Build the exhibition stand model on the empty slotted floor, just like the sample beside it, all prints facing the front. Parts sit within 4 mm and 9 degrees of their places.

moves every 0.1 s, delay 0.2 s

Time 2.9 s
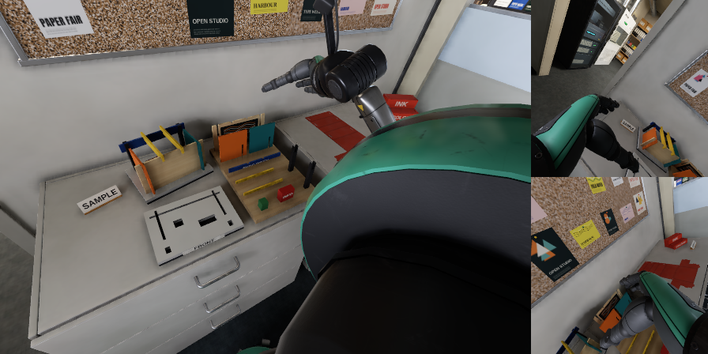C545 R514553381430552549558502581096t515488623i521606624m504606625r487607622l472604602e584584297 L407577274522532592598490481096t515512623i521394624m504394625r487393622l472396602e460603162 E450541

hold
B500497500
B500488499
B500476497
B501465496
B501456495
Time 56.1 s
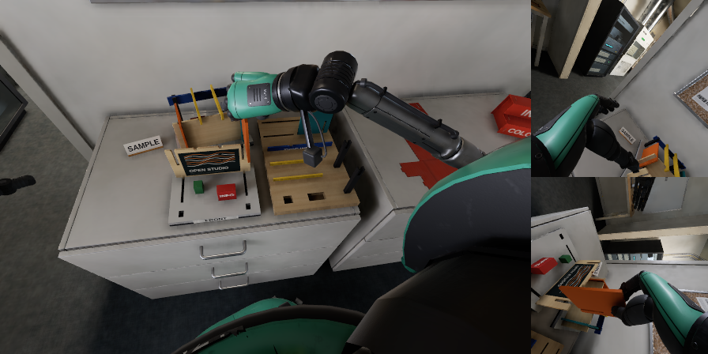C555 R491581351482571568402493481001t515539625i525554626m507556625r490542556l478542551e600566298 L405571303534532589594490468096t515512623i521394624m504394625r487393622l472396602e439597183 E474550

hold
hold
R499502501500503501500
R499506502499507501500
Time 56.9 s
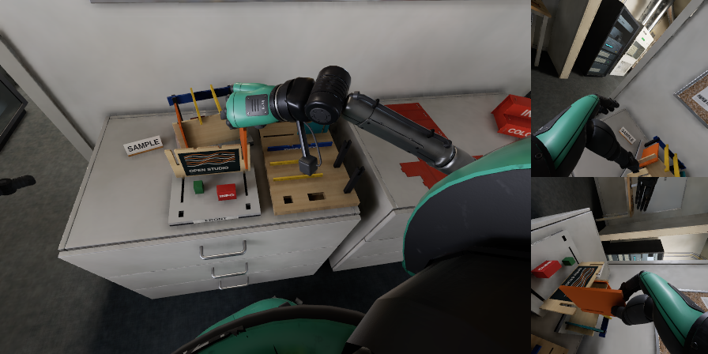C555 R490586351484572568401491486001t516539625i525554626m507556625r490542556l478542551e598571295 L405571303534532589594490468096t515512623i521394624m504394625r487393622l472396602e439597183 E474550

R500524499
R501521499
R500513500
R500506500
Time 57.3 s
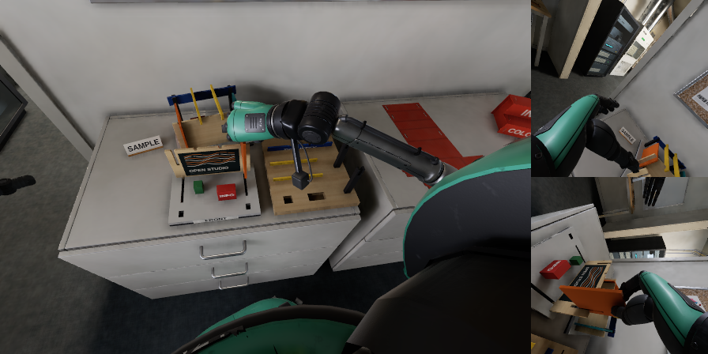C555 R490596351485572568401491487001t516539625i525554626m507556625r490542556l478542551e598573292 L405571303534532589594490468096t515512623i521394624m504394625r487393622l472396602e439597183 E474550

hold
hold
Rt504516494i497490496
hold
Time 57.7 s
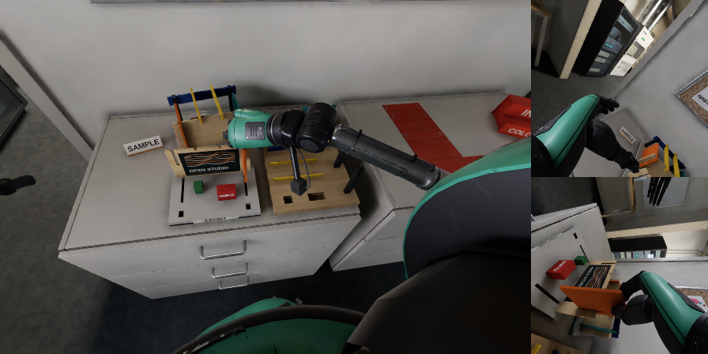C555 R490599351485572568401491487001t516539625i525554626m507556625r490542556l478542551e598574291 L405571303534532589594490468096t515512623i521394624m504394625r487393622l472396602e439597183 E474550

hold
R500501500
R500503500
R501505500
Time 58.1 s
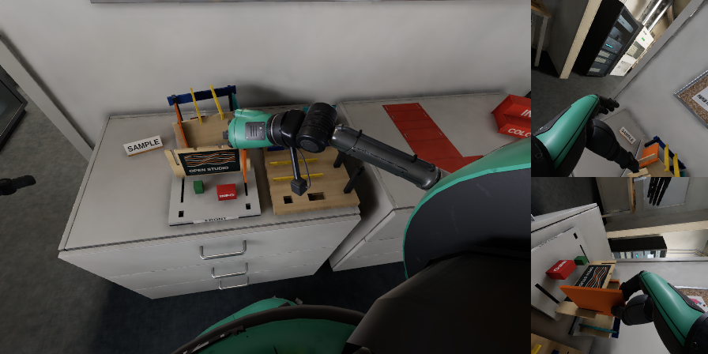C555 R490599351485572568401491487001t516539625i525554626m507556625r490542556l478542551e598574291 L405571303534532589594490468096t515512623i521394624m504394625r487393622l472396602e439597183 E474550

R501506500
R500506500
R500506500
R500506500
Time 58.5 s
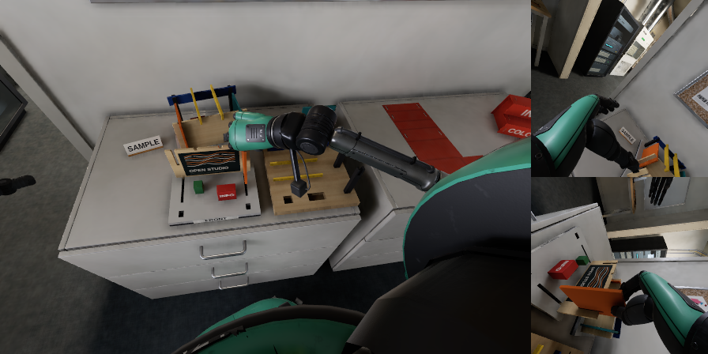C555 R490600351485572568401491487001t516539625i525554626m507556625r490542556l478542551e598574291 L405571303534532589594490468096t515512623i521394624m504394625r487393622l472396602e439597183 E474550

R500506500
R500506499
R500506499
R500506500
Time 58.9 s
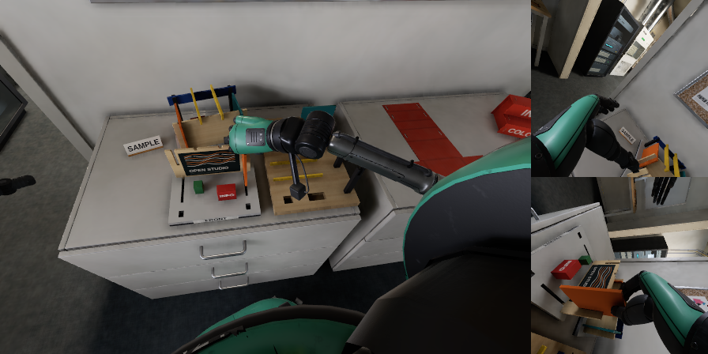C555 R490603351485572568401491487001t516539625i525554626m507556625r490542556l478542551e598575290 L405571303534532589594490468096t515512623i521394624m504394625r487393622l472396602e439597183 E474550

R500506500
R500506500
R500506500500501500500
R500505500
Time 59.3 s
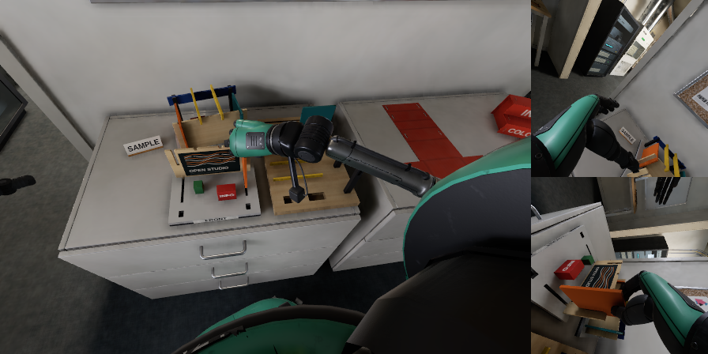C555 R490606351485572568401491487001t516539625i525554626m507556625r490542556l478542551e598576289 L405571303534532589594490468096t515512623i521394624m504394625r487393622l472396602e439597183 E474550

R500505499
R500505500
R500506500
R500506500
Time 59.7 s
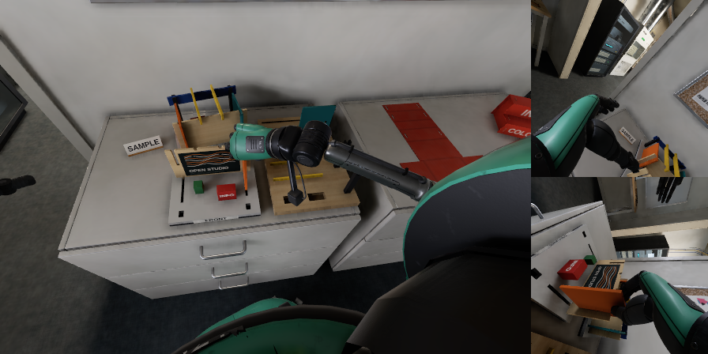C555 R490608351486572568401491488001t516539625i525554626m507556625r490542556l478542551e597577288 L405571303534532589594490468096t515512623i521394624m504394625r487393622l472396602e439597183 E474550

R501506499501500500500
R501506498502500500500
R501506498503500500500
R500504498
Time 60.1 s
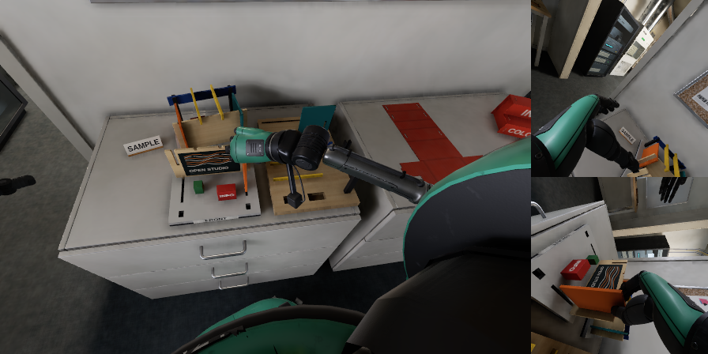C555 R490611351485572568401491488001t516539625i525554626m507556625r490542556l478542551e597577287 L405571303534532589594490468096t515512623i521394624m504394625r487393622l472396602e439597183 E474550

hold
hold
hold
R500500500501500500500
